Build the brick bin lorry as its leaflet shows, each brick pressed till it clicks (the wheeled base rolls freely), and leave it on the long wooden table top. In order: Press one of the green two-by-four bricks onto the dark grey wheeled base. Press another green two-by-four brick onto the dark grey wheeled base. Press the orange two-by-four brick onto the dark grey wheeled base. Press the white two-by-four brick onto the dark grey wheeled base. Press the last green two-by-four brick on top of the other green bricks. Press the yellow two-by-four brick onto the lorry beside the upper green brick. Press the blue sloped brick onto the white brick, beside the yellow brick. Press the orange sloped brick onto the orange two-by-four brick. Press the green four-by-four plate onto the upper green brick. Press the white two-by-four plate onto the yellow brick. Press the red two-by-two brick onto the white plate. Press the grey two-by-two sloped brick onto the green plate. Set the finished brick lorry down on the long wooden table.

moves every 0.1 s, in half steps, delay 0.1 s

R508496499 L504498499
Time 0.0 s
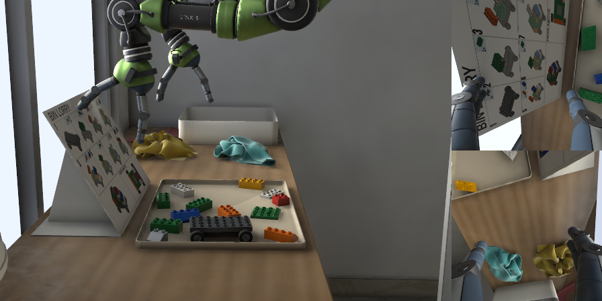C513 R469560682500600500401500515126t500425646i512574647m488574647e532473673 L437559576453588507587548487126t500575645i512426647m488426647e534497562

R507500505501502504500 L517502491506492499500
R505506515499502508500 L539510477514480500500
R505514528500506512500 L566522460526466497500
R503518540499508518500 L594530447534452496500
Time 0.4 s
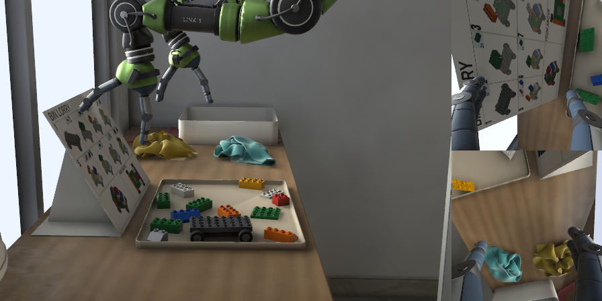C513 R468561684497600500401497516126t500425646i512574647m488574647e535477674 L441561574453588508588548497126t500575645i512426647m488426647e539501559

R505522550500510524500 L611536438537444493500
R507526562499512529500 L622538433537442489500
R512526567499512531500 L624538433534442488500
R515522572502514532500 L624538433530442485500
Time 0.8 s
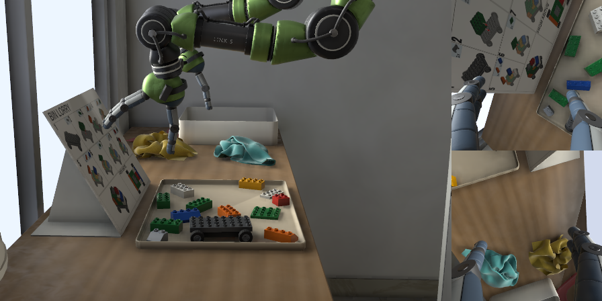C513 R468565693484599500404484522126t500425646i512574647m488574647e543488678 L459567564454588511585541532126t500575645i512426647m488426647e557512552

R523518573502514534500 L624540431527442483500
R529512572502514534500 L622540432525442479500
R539506570504514534500 L622540432522442478500
R544500565504514534500 L622540432520442476500
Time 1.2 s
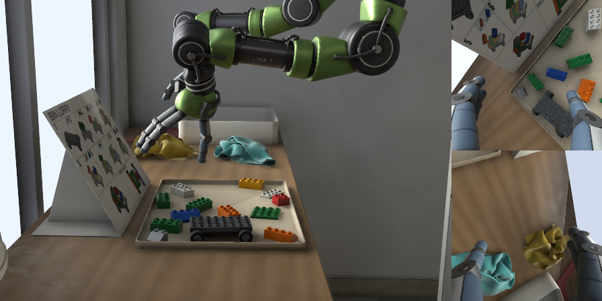C513 R472567704466594503410467529126t500425646i512574647m488574647e557500680 L478573553459591510573526563126t500575645i512426647m488426647e574519549

R549494560506514533500 L622540432518442476500
R553488556506514532500 L622540432516442475500
R551484548507512529500 L620540432513442473500
R549482538507510525500 L618540434511444472500
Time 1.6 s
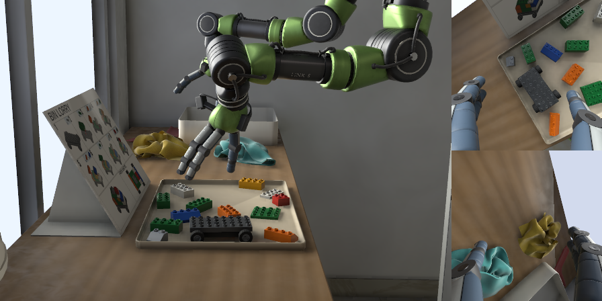C513 R479566714451587509420451534126t500425646i512574647m488574647e571509680 L497580542469595507552511585126t500575645i512426647m488426647e587521549

R541484527505508519500 L606536445510450474500
R532486521503506516500 L588528456508460478500
R521490515502506510500 L560518471505472485500
R514494508 L534510484
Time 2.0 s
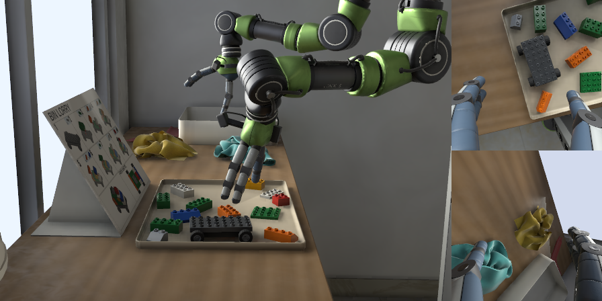C513 R484564718443581513426443536126t500425646i512574647m488574647e580514678 L512585534480598506531500595126t500575645i512426647m488426647e595522551

hold
hold
hold
R502498500
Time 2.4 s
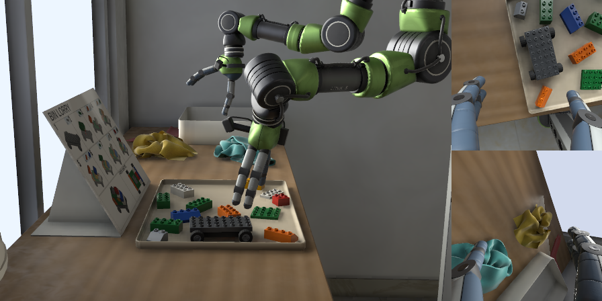C513 R485564718443581513427443537126t500425646i512574647m488574647e581514678 L513585533481598506528500596126t500575645i512426647m488426647e596522551

hold
hold
R502498500 L504498497
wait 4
R504492499 L502494500
R502478500e500482500 L502480500e500482500
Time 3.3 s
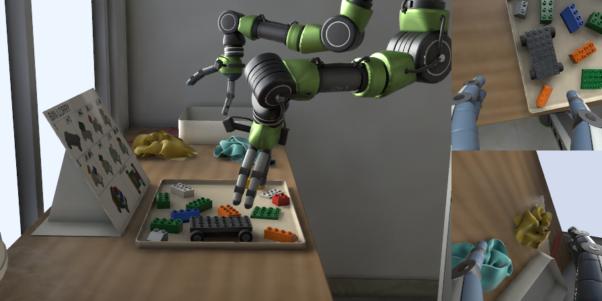C513 R485563718443581513427443537126t500425646i512574647m488574647e581514678 L514585533481598506528500596126t500575645i512426647m488426647e596522552

R502460500e500464500 L502460500e500464500
R502446500e498448500 L502446500e500448500
R502444500e500442500 L502444500e500442500
R502454500e500450500 L502456500e498450500
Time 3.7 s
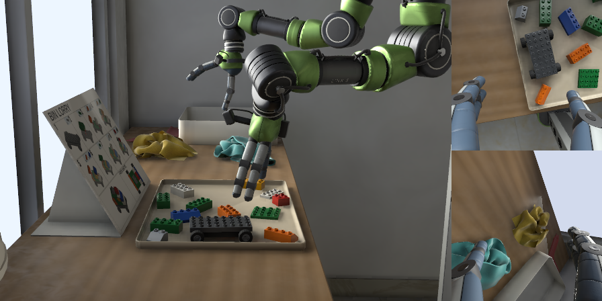C513 R485557718443581513427442537126t500425646i512574647m488574647e581508678 L514579533481598506528500596126t500575645i512426647m488426647e596515552

hold
R502488500 L502488500
hold
hold
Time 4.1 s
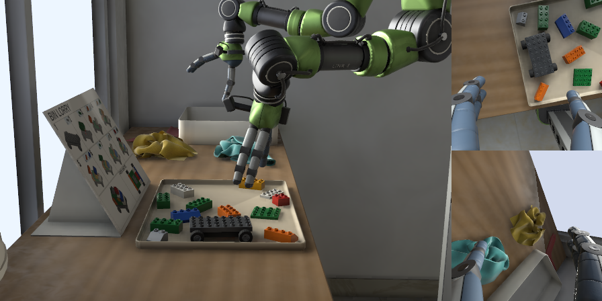C513 R485553718443581513427443537126t500425646i512574647m488574647e581504678 L514575533481598506528500596126t500575645i512426647m488426647e596511552

hold
hold
B503497501
B510489505
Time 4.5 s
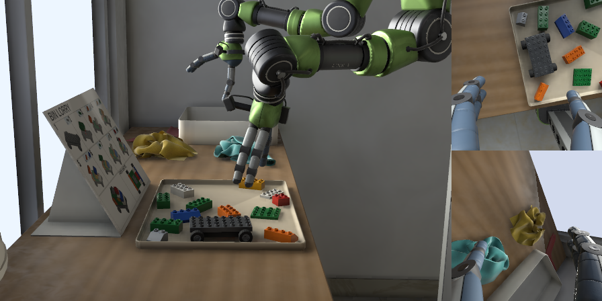C513 R485553718443581513427442536126t500425646i512574647m488574647e580504678 L514575533481598506528500596126t500575645i512426647m488426647e596511552

B519478510
B527468514
B535461516
B540455519
